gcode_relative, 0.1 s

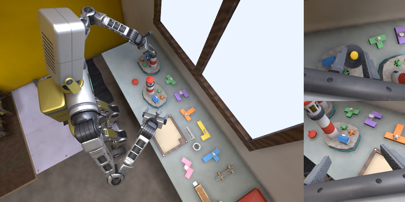R 398 -170 188, 46 58 -67, 79 -62 0, 110. L 526 256 200, 58 -15 -80, -25 -97 1, 33. Base. Camera 253 -471 1175, 13 36 -92, 94 -34 0

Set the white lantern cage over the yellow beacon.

T1 G91 G1 X3.6 Y-6.0 Z-3.0 A0.0 B0.0 C-0.8 S110.0
T2 G91 G1 X-3.9 Y0.7 Z4.9
